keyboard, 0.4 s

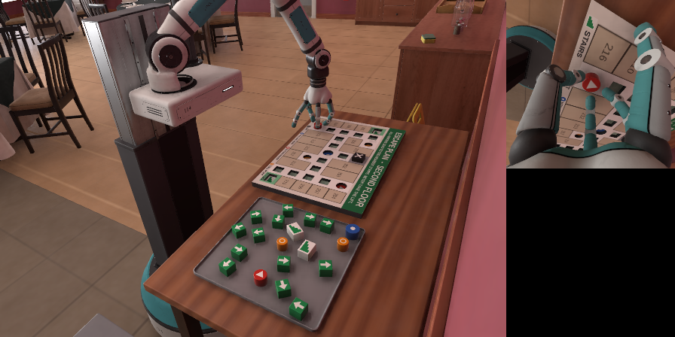R 201 642 1275, 0 100 0, 48 0 -88, 39, tips 0 -27 146, 92 -30 144, 17 23 146, -16 22 147, -92 -30 144. Base. Camera 689, -5 55 83, 100 9 0

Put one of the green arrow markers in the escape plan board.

> a22 r15 s61 e15 z7 index 12 -4 -9 middle -2 -2 0 little -9 -3 -7
